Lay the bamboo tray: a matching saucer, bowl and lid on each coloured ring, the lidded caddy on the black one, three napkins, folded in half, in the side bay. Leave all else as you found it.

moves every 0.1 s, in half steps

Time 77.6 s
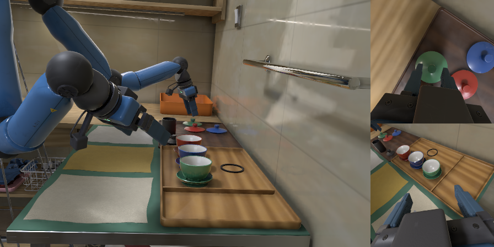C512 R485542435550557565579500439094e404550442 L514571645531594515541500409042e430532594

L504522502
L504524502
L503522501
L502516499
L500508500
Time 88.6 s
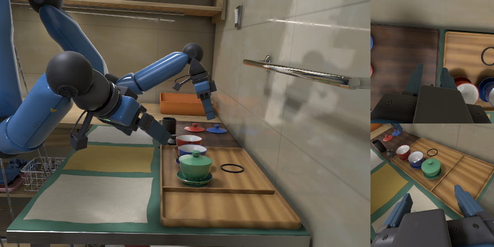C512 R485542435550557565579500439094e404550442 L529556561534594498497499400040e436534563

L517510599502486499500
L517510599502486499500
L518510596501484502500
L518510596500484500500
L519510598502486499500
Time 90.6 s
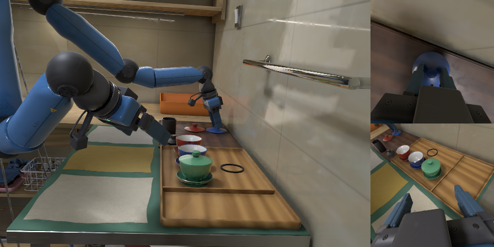C512 R485543435550557565579500439094e404550442 L541578619533594509525500403037e446521587

hold
L500500500500500500496
hold
hold
hold
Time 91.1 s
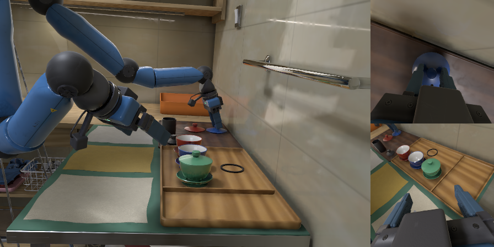C512 R485543435550557565579500439094e404550442 L541578619533594509525500403033e447521587

L500498500500500500496
hold
L498498501500500500496
hold
L500500500500500500496
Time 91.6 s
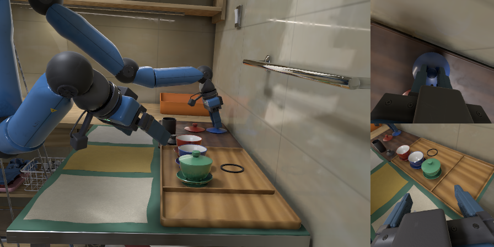C512 R485543435550557565579500439094e404550442 L541577619533594509525500403025e446521587

hold
L499500498500500500496
hold
L500500500
L500500500500500500506
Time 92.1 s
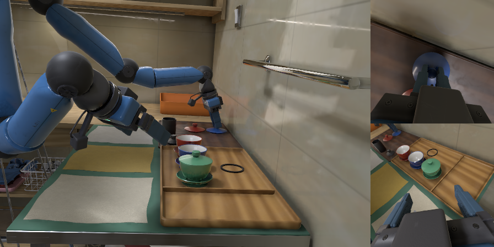C512 R485542435550557565579500439094e404550442 L541577619533594509525500403021e446521587

hold
hold
L499488498
L498474497
L497460495
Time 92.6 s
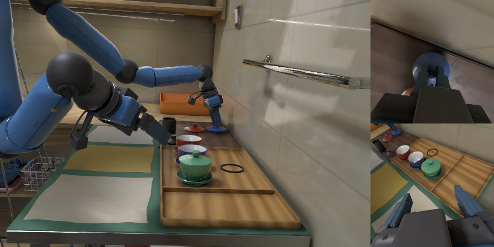C512 R485543435550557565579500439094e404550442 L541575619533594509525500403021e446521587

L496450493
L496446489
L493448481500502500500
L490458464500504500500
L489466446500508500500
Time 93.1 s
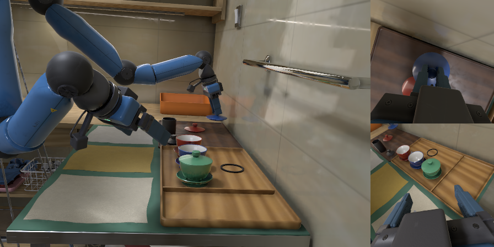C512 R485542435550557565579500439094e404550442 L539562614533594508524500403021e445523584

L486476429500510500500
L481486414500512500500
L479490406500514500500
L479488403500514500500
L479488403498514501500
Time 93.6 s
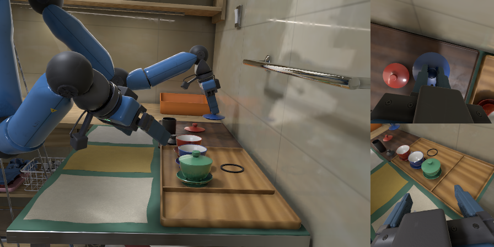C512 R485543435550557565579500439094e404550442 L534557590534594505512501401021e440530574

L478490401498514501500
L478490401500514500500
L478490401500514500500
L479490403500514500500
L478492401498514501500
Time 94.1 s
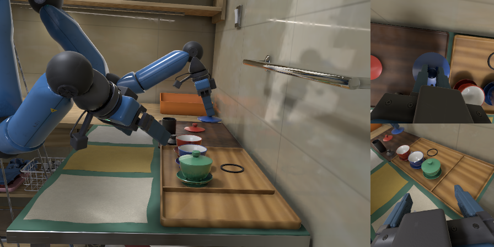C512 R485543435550557565579500439094e404550442 L528554563535594500499501400021e436535563

L478494401498514501500
L477496402500514500500
L477498402500514500500
L477498402500514500500
L477498402500514500500
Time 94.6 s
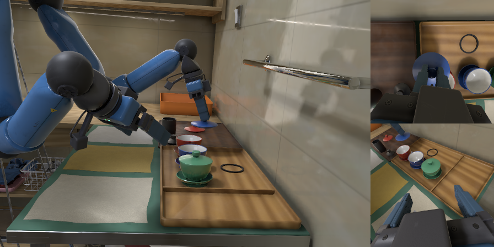C512 R485543435550557565579500439094e404550442 L521553535534594496486501401021e433536552

L475500403498514501500
L476502405498514501500
L479502410500512500500
L482500422500510500500
L484500435499510498500
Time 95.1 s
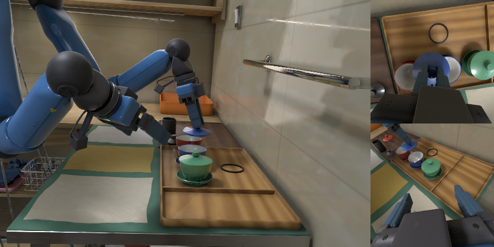C512 R485543435550557565579500439094e404550442 L515554510533594492474501403021e430535542

L487506452497508499500
L489512467498504501500
L491518477500502500500
L495520484
L496520489
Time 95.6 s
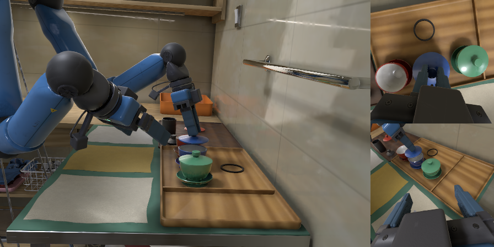C512 R485543435550557565579500439094e404550442 L513558501533594490470500405021e428536539

L496516493
L499510498
L500502500
hold
hold
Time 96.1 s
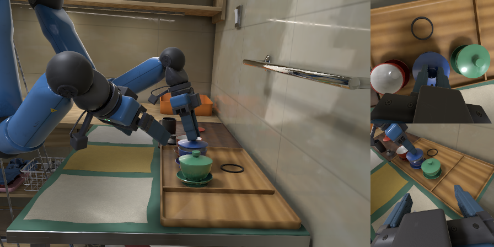C512 R485543435550557565579500439094e404550442 L512560500533594490470500405021e427536539

hold
hold
hold
L498498501
hold
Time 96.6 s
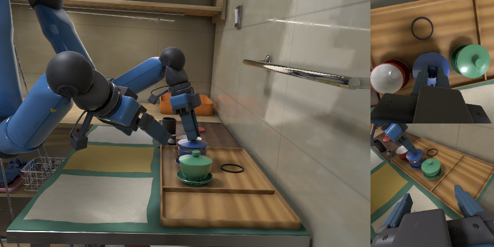C512 R485543435550557565579500439094e404550442 L512560500533594490470500405021e427536539

hold
L500504500
L500508500
L500510500
L500510500
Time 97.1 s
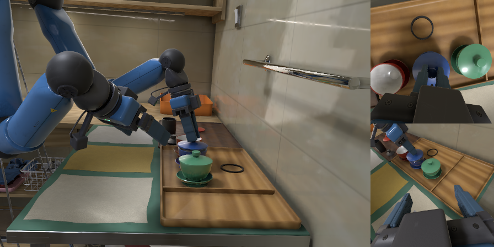C512 R485543435550557565579500439094e404550442 L512562500533594490470500405021e427537540

L500510500
L498508501
L498504501
hold
hold
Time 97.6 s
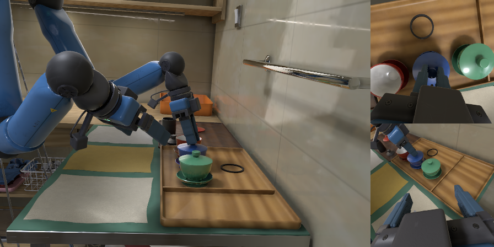C512 R485542435550557565579500439094e404550442 L512564500533594490470500405021e426537540

L500500500500500500519
hold
hold
hold
hold
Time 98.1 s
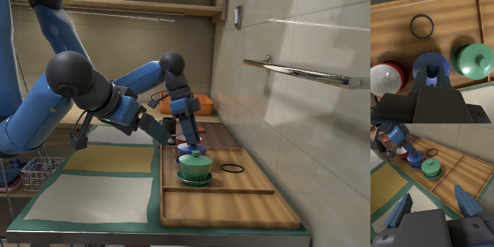C512 R485543435550557565579500439094e404550442 L512564500533594490470500405032e427537540

hold
hold
hold
hold
hold
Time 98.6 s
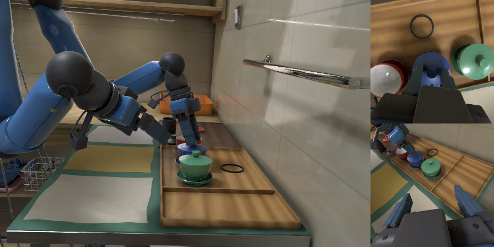C512 R485543435550557565579500439094e404550442 L512564500533594490470500405040e427537540

L500488500
L500474504
L502466511
L503466521500498500500
L505476539500494500500
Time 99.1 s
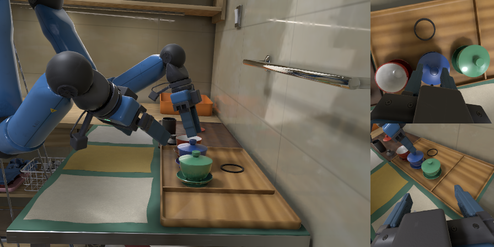C512 R485543435550557565579500439094e404550442 L513557502533594490471500404040e428536540

L505488560500492500500
L506496580500490500500
L506498592500488500500
L507498598500486500500
L508498600501486502500
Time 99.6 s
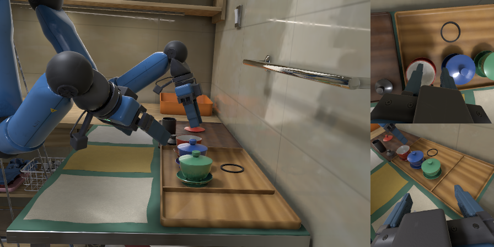C512 R485542435550557565579500439094e404550442 L514555524534594493481500402040e428539549

L507500601501486502500
L506500599500486500500
L504502600502486499500
L502504601502484499500
L502506601500484500500
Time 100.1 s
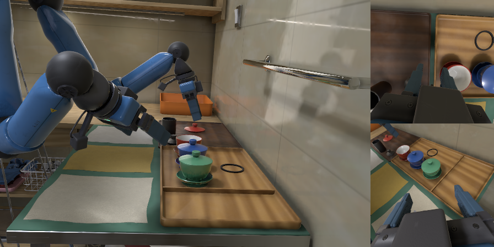C512 R485543435550557565579500439094e404550442 L516556553534594498494500400040e427541560

L502506601500484500500
L499508600500484500500
L498510602500484500500
L497510600503484501500
L498510599503484501500
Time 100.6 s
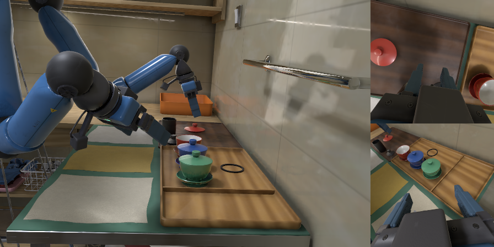C512 R485542435550557565579500439094e404550442 L516558581534594503510500400040e426541570

L498510599500484500500
L497510600500484500500
L496510595502486499500
L498510587502486499500
L498514571500488500500
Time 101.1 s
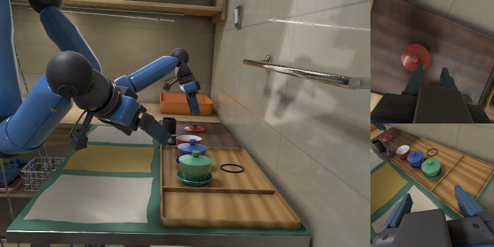C512 R485542435550557565579500439094e404550442 L516562607533594508524500403040e427539579

L501518556500490500500
L502528538
L503534524502498499497
L502538515502500499497
L503538512
